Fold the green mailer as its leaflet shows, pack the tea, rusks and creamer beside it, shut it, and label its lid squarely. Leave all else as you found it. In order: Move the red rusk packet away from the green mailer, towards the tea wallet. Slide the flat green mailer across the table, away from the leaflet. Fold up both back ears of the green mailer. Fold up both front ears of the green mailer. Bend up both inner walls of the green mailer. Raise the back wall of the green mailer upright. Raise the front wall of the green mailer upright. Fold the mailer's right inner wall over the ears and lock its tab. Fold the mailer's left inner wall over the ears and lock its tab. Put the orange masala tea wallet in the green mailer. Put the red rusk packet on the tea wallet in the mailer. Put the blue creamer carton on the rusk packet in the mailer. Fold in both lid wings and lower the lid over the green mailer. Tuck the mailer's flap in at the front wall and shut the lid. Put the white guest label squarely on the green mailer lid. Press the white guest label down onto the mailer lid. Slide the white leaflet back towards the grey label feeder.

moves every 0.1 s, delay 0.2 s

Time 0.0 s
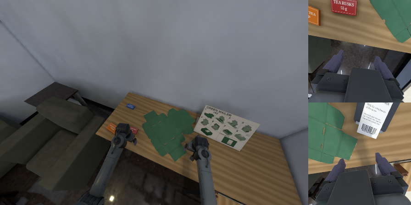C551 R571716302500600500592500461094e552647214 L451703319500600500592500461094e430655231 E523551

hold
E490503
E465510
E437519
E420524
E425522
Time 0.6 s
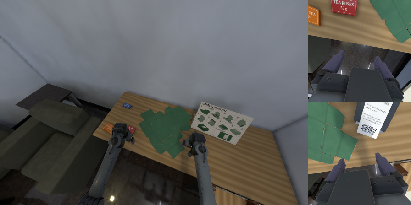C553 R562715311500600500596500473094e554646222 L441702313500600500596500473094e430654223 E515553

E450515
hold
hold
hold
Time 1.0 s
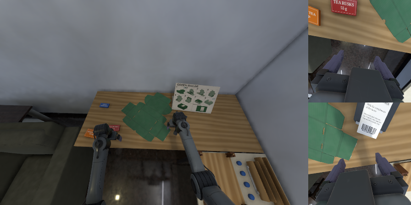C557 R539714325500600500600500499094e554645237 L422700297500600500600500499094e435653207 E501557

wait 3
B500501500
B500509500
B499524501
B498538501
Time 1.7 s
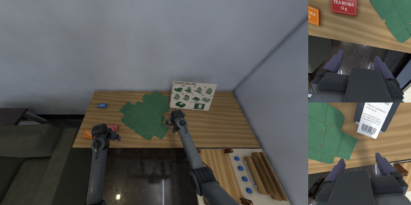C558 R539714326500600500600500500094e553645238 L421701296500600500600500500094e434653207 E500557

B498548501
B498551502
B498546502
B499535501
